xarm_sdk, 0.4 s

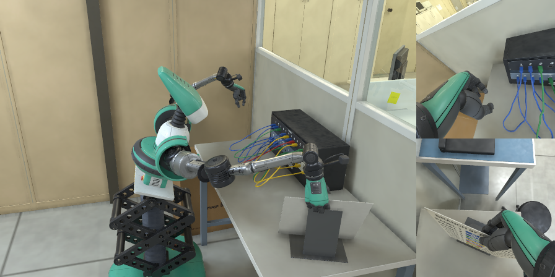R 591 -602 1004, 47 45 -76, -22 -77 -60, 0, tips 15 38 125, 21 52 126, 4 53 127, -12 53 122, -28 53 109. L 491 344 1055, 15 -16 -98, -76 -65 0, 14, tips 15 -26 124, 15 -67 125, 7 -43 74, -10 -40 66, -21 -39 59. Base. Camera 18 -1687 1776, 13 90 -41, 99 -14 0
right.set_servo_cartesian([590.5, -602.0, 1003.8, -141.9, -15.3, -27.6])
right.set_gripper_position(0)
right.move_thumb(14.9, 37.5, 125.3)
right.move_index(21.1, 52.4, 125.9)
right.move_middle(3.8, 52.7, 126.6)
right.move_ring(-12.3, 53.0, 122.3)
right.move_little(-27.6, 53.1, 109.3)
left.set_servo_cartesian([490.7, 344.3, 1054.5, -179.7, -12.6, -49.5])
left.set_gripper_position(127)
left.move_thumb(14.7, -25.9, 124.0)
left.move_index(15.0, -67.2, 125.3)
left.move_middle(6.6, -43.3, 73.9)
left.move_ring(-10.1, -40.1, 66.3)
left.move_little(-21.2, -39.5, 59.0)
base.move(0.0, 0.0, 0.0)

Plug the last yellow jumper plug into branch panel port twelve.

right.set_servo_cartesian([590.9, -600.0, 1004.2, -141.9, -15.3, -27.6])
right.move_thumb(20.0, 76.7, 102.9)
right.move_index(19.0, 33.7, 115.5)
right.move_middle(4.7, 39.7, 119.0)
right.move_ring(-11.4, 46.1, 119.3)
right.move_little(-26.2, 48.1, 108.6)
left.set_servo_cartesian([490.8, 344.8, 1054.3, -179.8, -12.6, -49.5])
left.move_thumb(14.6, -25.1, 124.5)
left.move_index(14.7, -67.6, 125.3)
left.move_middle(5.7, -43.4, 73.2)
left.move_ring(-10.2, -40.3, 65.6)
left.move_little(-20.9, -39.5, 59.1)
